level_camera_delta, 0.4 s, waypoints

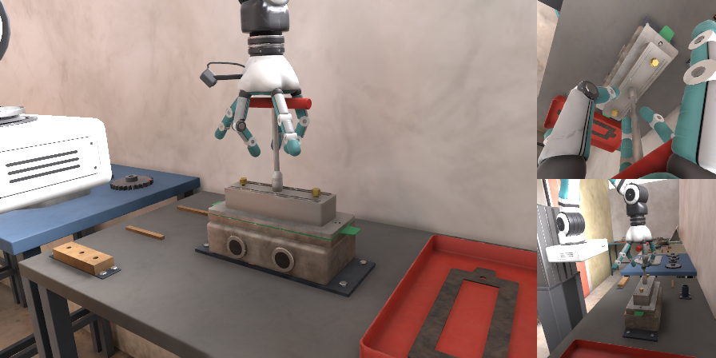R -2 130 683, 0 100 0, 82 0 58, 44, tips 0 -30 147, 111 -36 130, 17 24 147, -17 25 147, -113 -37 129. Camera 350, -1 27 96, 100 4 0

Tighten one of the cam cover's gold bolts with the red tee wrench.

R496500507500561500499t500500500i503501498m500500500r499498500l500500500
